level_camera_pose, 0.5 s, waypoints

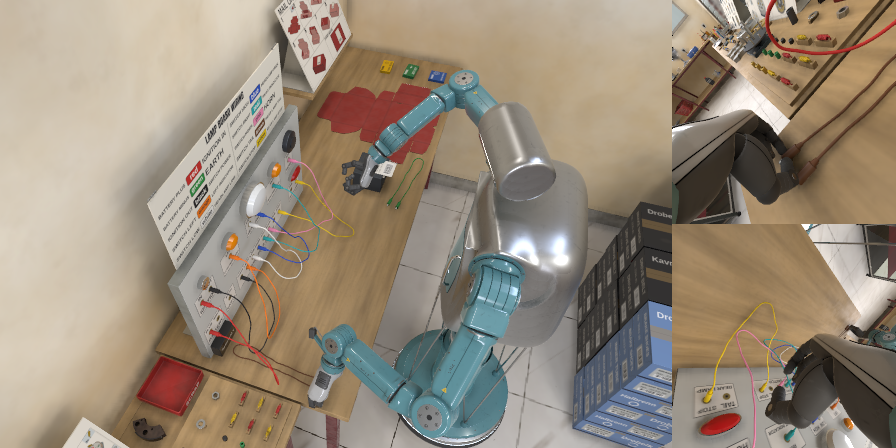R 22 1123 1128, -90 38 22, 8 64 -76, 13, tips 18 27 106, 17 67 108, 6 44 74. L -33 1331 499, 8 99 15, 45 -17 88, 1, tips 18 -34 106, 19 -56 107, 6 -44 71. Base. Camera 1329, 0 77 64, 100 0 0
R506781532410538522508564424013t500500500i500500500m500500500 L492833375508599515545483588001t500500500i500500500m500500500 B500500500

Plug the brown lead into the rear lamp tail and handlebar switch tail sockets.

Ri500501500 L489818375509599514555483582000t500493497i501506497m500500495
